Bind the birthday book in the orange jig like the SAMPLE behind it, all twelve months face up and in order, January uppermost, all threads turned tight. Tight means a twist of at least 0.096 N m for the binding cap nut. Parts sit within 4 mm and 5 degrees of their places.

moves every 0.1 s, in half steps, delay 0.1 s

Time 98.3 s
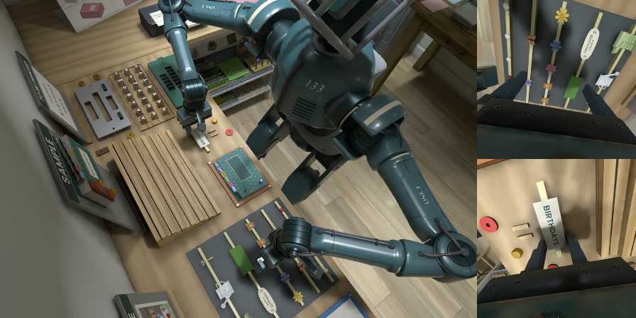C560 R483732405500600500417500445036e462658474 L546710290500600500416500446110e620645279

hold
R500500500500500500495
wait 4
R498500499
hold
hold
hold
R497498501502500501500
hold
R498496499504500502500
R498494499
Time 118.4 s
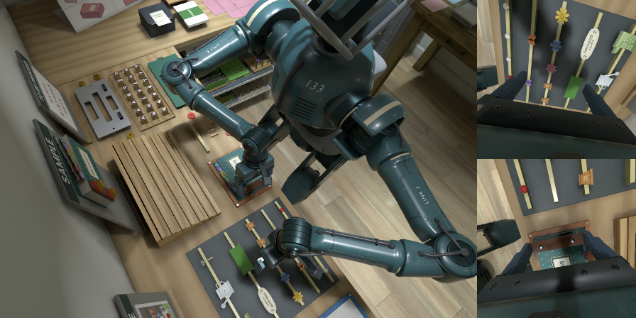C560 R534724349511598484417500445099e472667407 L546710290500600500416500446110e620645279

R498516499
R498518499500500500510
hold
hold
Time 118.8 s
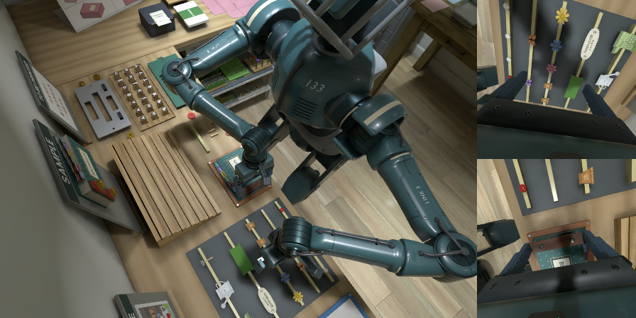C560 R534726349511598484417500445108e472668408 L546710290500600500416500446110e620645279

R502500501
R501494503
R496476507502500501500
R487456516501500503490
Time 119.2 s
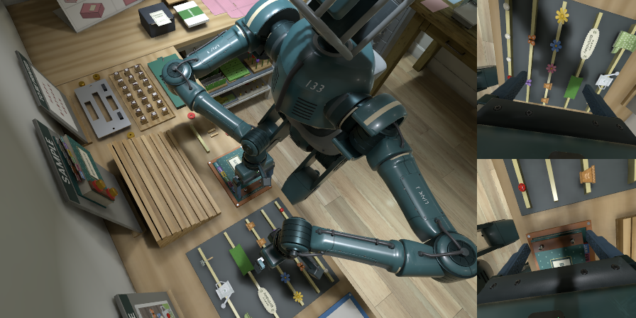C560 R534725350511598484417500445110e472668408 L546710290500600500416500446110e620645279

R463460548503500504500
R437476584507500504481
R423494601507500504500
R421506605507500504487
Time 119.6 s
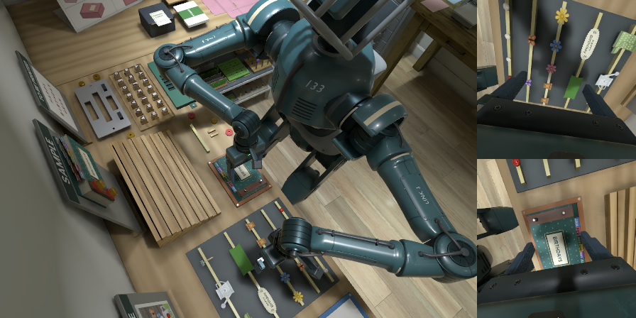C560 R524718363508599487417499445089e466663417 L546710290500600500416500446110e620645279

R421514605507500504500
R420516607507500504488
R419516609507500504500
R417514608509500505488e508476641
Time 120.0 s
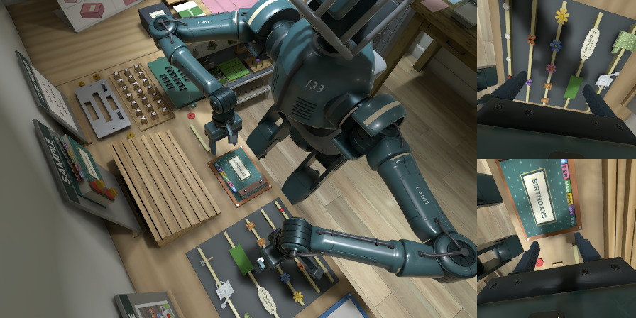C560 R506721385506599491417500445068e459661446 L546710290500600500416500446110e620645279

R418514606509500505500e523476639
R418514606508500507488e537478634
R421516605508500507500e548480626
R424514602507500504494
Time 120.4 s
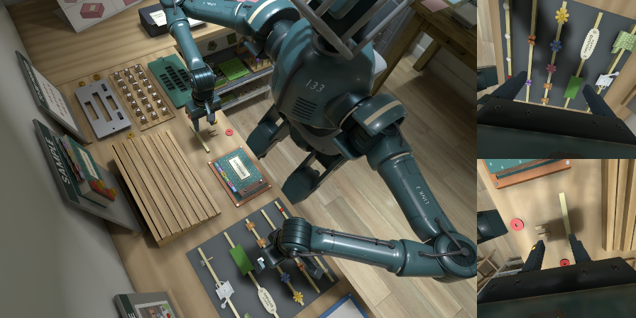C560 R489724408502600496417499445047e463656476 L546710290500600500416500446110e620645279

R438510582505500503500
R456508560505500503500
R478504529
R493500510
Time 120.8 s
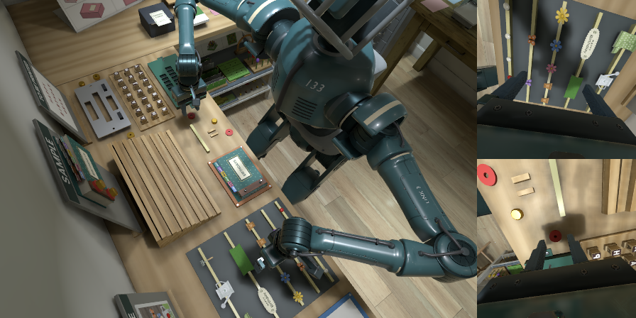C560 R477726424500600499417500445042e474653496 L546710290500600500416500446110e620645279

hold
hold
hold
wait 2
R505522498
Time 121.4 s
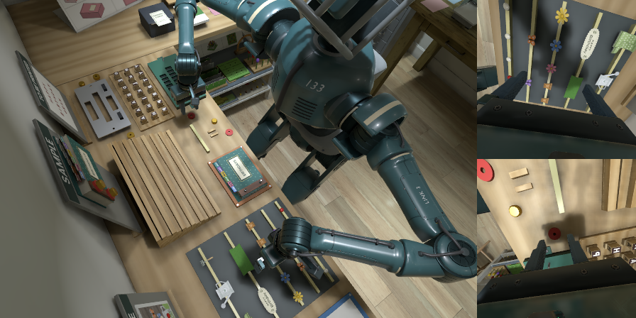C560 R477726424500600500417500445042e474653497 L546710290500600500416500446110e620645279

R508542498
R505542498
R502530501
R502516501
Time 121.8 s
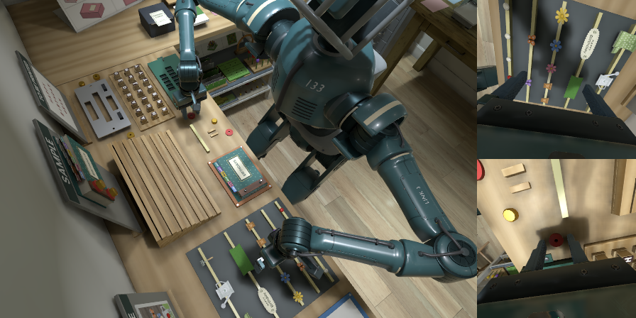C560 R478733424500600500417500445042e473655495 L546710290500600500416500446110e620645279

hold
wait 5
R500500500500500500480
hold
hold
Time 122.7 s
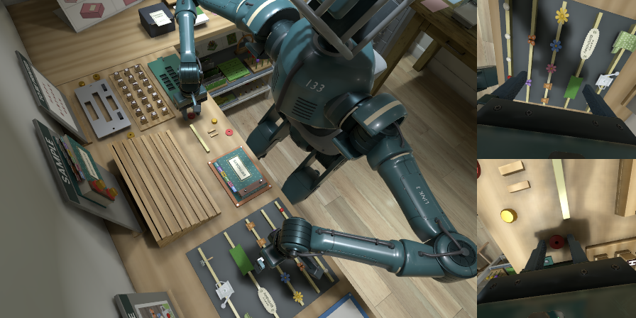C560 R478734424500600500417500445040e473656495 L546710290500600500416500446110e620645279

hold
hold
hold
R500486500500500500493
R501464498500500500504
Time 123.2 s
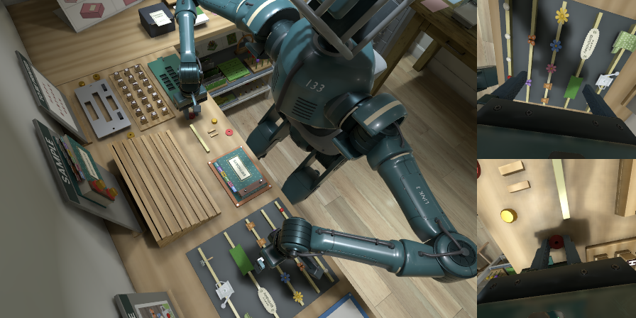C560 R478734424500600500417500445028e473656495 L546710290500600500416500446110e620645279

R519450478
R549454442e459494441
R572466416
R582480406
